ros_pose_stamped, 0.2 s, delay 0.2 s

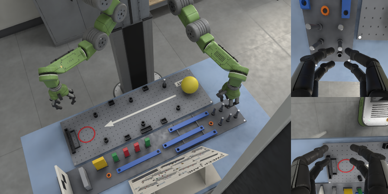R 259 -533 140, 0 0 -100, 0 100 0, 49, tips 18 -32 147, 18 32 147, -18 32 147, -18 -32 147. L 610 255 85, 0 0 -100, -100 -1 0, 22, tips 18 19 147, 18 -19 146, -18 -19 146, -18 19 147. Base. Camera 1099 -386 1325, -49 18 -85, 42 91 -5
right_pose: {position: {x: 0.2586, y: -0.5327, z: 0.1398}, orientation: {x: 0.000, y: -1.000, z: 0.000, w: 0.001}}
right_gripper: {position: 0.0489}
right_thumb: {thumb_x: 0.0184, thumb_y: -0.0325, thumb_z: 0.1465}
right_index: {index_x: 0.0184, index_y: 0.0324, index_z: 0.1466}
right_middle: {middle_x: -0.0184, middle_y: 0.0324, middle_z: 0.1466}
right_ring: {ring_x: -0.0184, ring_y: -0.0324, ring_z: 0.1467}
left_pose: {position: {x: 0.6096, y: 0.2550, z: 0.0848}, orientation: {x: -0.709, y: 0.705, z: 0.000, w: 0.003}}
left_gripper: {position: 0.0223}
left_thumb: {thumb_x: 0.0184, thumb_y: 0.0191, thumb_z: 0.1466}
left_index: {index_x: 0.0184, index_y: -0.0192, index_z: 0.1464}
left_middle: {middle_x: -0.0184, middle_y: -0.0186, middle_z: 0.1463}
left_ring: {ring_x: -0.0184, ring_y: 0.0191, ring_z: 0.1467}
base: {forward: 0.0000, left: 0.0000, turn_left: 0.000}

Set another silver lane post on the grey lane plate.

right_pose: {position: {x: 0.2589, y: -0.5327, z: 0.1397}, orientation: {x: 0.000, y: -1.000, z: 0.001, w: 0.000}}
right_gripper: {position: 0.0495}
right_thumb: {thumb_x: 0.0184, thumb_y: -0.0327, thumb_z: 0.1465}
right_index: {index_x: 0.0184, index_y: 0.0331, index_z: 0.1468}
right_middle: {middle_x: -0.0184, middle_y: 0.0331, middle_z: 0.1468}
right_ring: {ring_x: -0.0184, ring_y: -0.0331, ring_z: 0.1468}
left_pose: {position: {x: 0.6092, y: 0.2542, z: 0.0621}, orientation: {x: -0.709, y: 0.705, z: 0.000, w: 0.003}}
left_thumb: {thumb_x: 0.0184, thumb_y: 0.0186, thumb_z: 0.1462}
left_index: {index_x: 0.0184, index_y: -0.0190, index_z: 0.1463}
left_middle: {middle_x: -0.0184, middle_y: -0.0184, middle_z: 0.1463}
left_ring: {ring_x: -0.0184, ring_y: 0.0191, ring_z: 0.1466}
base: {forward: 0.0001, left: -0.0001, turn_left: 0.000}
